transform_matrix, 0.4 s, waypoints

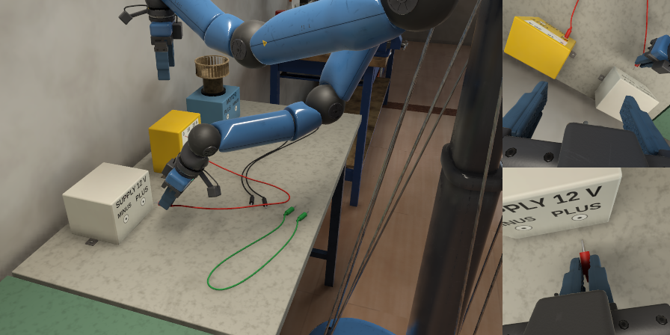R 591 53 67, 52 -8 -85, -15 -99 0, 11. L 626 -124 355, 2 -1 -100, -21 98 -2, 94. Base. Camera 187 998 733, 17 -85 -49, -98 -19 -1
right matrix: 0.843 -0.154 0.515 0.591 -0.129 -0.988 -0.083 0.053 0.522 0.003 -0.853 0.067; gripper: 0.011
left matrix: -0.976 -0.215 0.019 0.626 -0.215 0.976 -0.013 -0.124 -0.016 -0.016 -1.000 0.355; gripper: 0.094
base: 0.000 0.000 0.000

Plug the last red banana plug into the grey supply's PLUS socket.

right matrix: 0.843 -0.151 0.516 0.595 -0.128 -0.989 -0.079 0.052 0.522 0.000 -0.853 0.066; gripper: 0.000
left matrix: -0.976 -0.215 0.020 0.625 -0.215 0.976 -0.012 -0.125 -0.016 -0.016 -1.000 0.355
